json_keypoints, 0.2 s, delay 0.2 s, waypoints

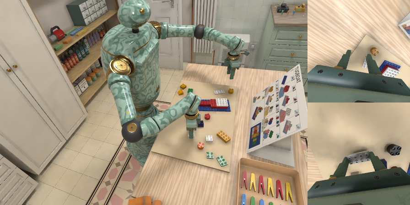R 433 -264 46, 1 0 -100, -26 97 0, 62. L 580 198 101, 0 0 -100, 37 -93 0, 47. Base. Camera 559 -859 834, -34 65 -68, 93 36 -13
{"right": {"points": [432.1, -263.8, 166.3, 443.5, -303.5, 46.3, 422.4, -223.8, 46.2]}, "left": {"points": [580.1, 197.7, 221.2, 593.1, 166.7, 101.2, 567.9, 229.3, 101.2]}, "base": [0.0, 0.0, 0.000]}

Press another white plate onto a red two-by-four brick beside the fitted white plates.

{"right": {"points": [442.7, -224.5, 185.5, 452.6, -259.8, 65.6, 434.6, -189.5, 65.4]}, "left": {"points": [580.7, 198.8, 221.2, 593.6, 167.6, 101.2, 568.5, 230.2, 101.2]}, "base": [0.0, -0.1, 0.000]}
